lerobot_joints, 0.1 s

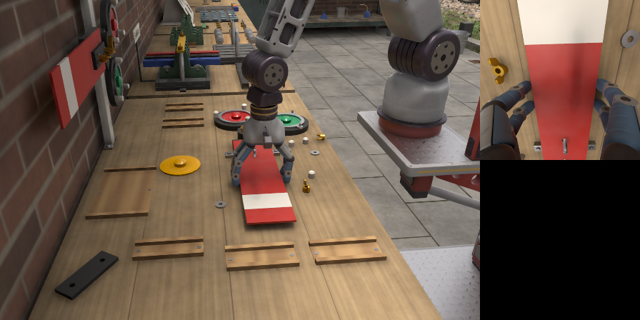R joints -20 32 124 -1 24 21, 704 152 25, 0 -1 -100, 100 -1 0, 100, tips 18 -52 147, 18 64 148, -18 64 148, -18 -51 147. Torso joints 404. Base. Camera 833 1011 522, -8 -88 -47, -100 9 -1
{"j1.pos": -20.1, "j2.pos": 31.8, "j3.pos": 124.0, "j4.pos": -0.8, "j5.pos": 24.5, "j6.pos": 21.2, "grip.pos": 79, "thumb_x.pos": 18.2, "thumb_y.pos": -51.7, "thumb_z.pos": 147.4, "index_x.pos": 18.4, "index_y.pos": 64.3, "index_z.pos": 148.1, "middle_x.pos": -18.4, "middle_y.pos": 64.4, "middle_z.pos": 147.8, "ring_x.pos": -18.4, "ring_y.pos": -51.5, "ring_z.pos": 146.8, "t1.pos": 403.8, "forward.pos": 0.0, "left.pos": 0.0, "turn_left.pos": 0.0}

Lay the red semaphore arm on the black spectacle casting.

{"j1.pos": -20.2, "j2.pos": 29.9, "j3.pos": 124.0, "j4.pos": -0.8, "j5.pos": 26.4, "j6.pos": 21.3, "grip.pos": 96, "thumb_x.pos": 18.2, "thumb_y.pos": -66.7, "thumb_z.pos": 147.4, "index_x.pos": 18.4, "index_y.pos": 71.8, "index_z.pos": 147.9, "middle_x.pos": -18.4, "middle_y.pos": 73.4, "middle_z.pos": 146.8, "ring_x.pos": -18.4, "ring_y.pos": -66.5, "ring_z.pos": 146.8, "t1.pos": 403.8, "forward.pos": -0.1, "left.pos": 0.0, "turn_left.pos": 0.0}
